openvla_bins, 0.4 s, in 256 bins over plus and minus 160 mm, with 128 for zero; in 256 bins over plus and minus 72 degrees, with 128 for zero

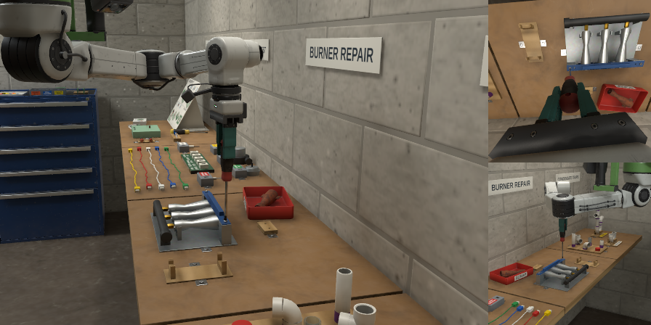R -42 -26 1161, -1 97 23, -37 -22 90, 31. Base. Camera 481, 1 -97 -23

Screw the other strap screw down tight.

127 128 128 127 215 149 1 128 128 128
